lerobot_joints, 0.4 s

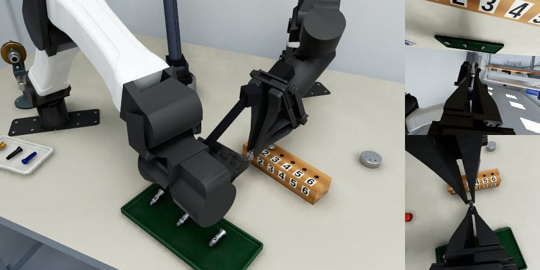R joints 27 44 67 69 45 88, 392 42 95, -33 63 -71, 88 48 2, 7. L joints 26 -6 132 -1 60 -21, 380 64 109, 42 -76 -49, 88 47 3, 11. Camera 787 -128 477, -77 19 -61, 24 97 1
{"right_j1.pos": 27.3, "right_j2.pos": 44.5, "right_j3.pos": 67.3, "right_j4.pos": 68.6, "right_j5.pos": 45.0, "right_j6.pos": 87.8, "right_grip.pos": 9, "left_j1.pos": 26.0, "left_j2.pos": -6.2, "left_j3.pos": 132.2, "left_j4.pos": -1.4, "left_j5.pos": 60.0, "left_j6.pos": -20.7, "left_grip.pos": 14}

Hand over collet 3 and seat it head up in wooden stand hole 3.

{"right_j1.pos": 27.3, "right_j2.pos": 44.5, "right_j3.pos": 67.0, "right_j4.pos": 69.0, "right_j5.pos": 45.0, "right_j6.pos": 87.8, "right_grip.pos": 32, "left_j1.pos": 26.0, "left_j2.pos": -6.2, "left_j3.pos": 132.2, "left_j4.pos": -1.4, "left_j5.pos": 60.0, "left_j6.pos": -20.7, "left_grip.pos": 1}
